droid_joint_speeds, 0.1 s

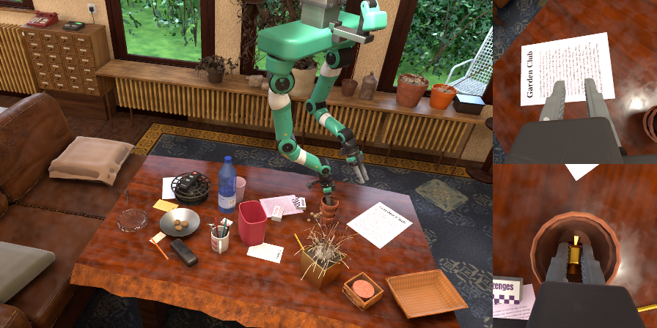R joints -51 4 59 -2 -47 7, 203 40 136, 19 19 -96, 71 -70 0, 14. L joints -11 -24 109 -14 -49 10, 279 192 266, 60 7 -80, -7 -99 -14, 22. Torso joints 471. Base. Camera 908 -1296 1417, -56 58 -59, 69 72 5

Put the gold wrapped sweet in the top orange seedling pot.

[0.00, 0.04, -0.08, -0.01, 0.02, 0.00, 0.85, -0.01, 0.00, 0.00, -0.01, 0.00, 0.02, 0.72, 0.000, 0.000, 0.000, 0.00]
